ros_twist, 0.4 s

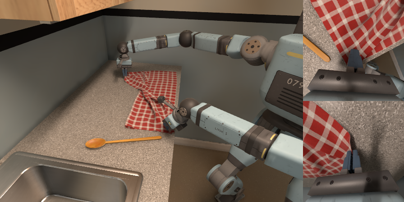R 433 -896 946, 0 0 -100, 85 -53 0, 3. L 514 -338 933, 9 -54 -84, -99 -16 0, 0. Camera 915 103 1456, -48 -68 -56, -82 57 2

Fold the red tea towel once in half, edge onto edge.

right_twist: {linear: {x: 0.002, y: 0.000, z: 0.011}, angular: {x: 0.00, y: 0.00, z: 0.00}}
right_gripper: {position: 0.006}
left_twist: {linear: {x: 0.000, y: 0.000, z: 0.000}, angular: {x: 0.00, y: 0.00, z: 0.00}}
left_gripper: {position: 0.000}
